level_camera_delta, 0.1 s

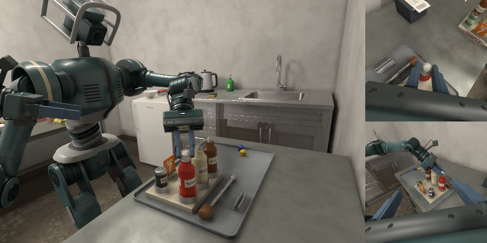R -262 100 488, 88 29 38, 42 -7 -91, 110. L -5 231 510, 2 72 -69, -100 0 -3, 23. Base. Camera 390, -2 27 96, 100 6 0

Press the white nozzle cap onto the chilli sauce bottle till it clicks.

R501500499 L500495500503500501490 B500500500
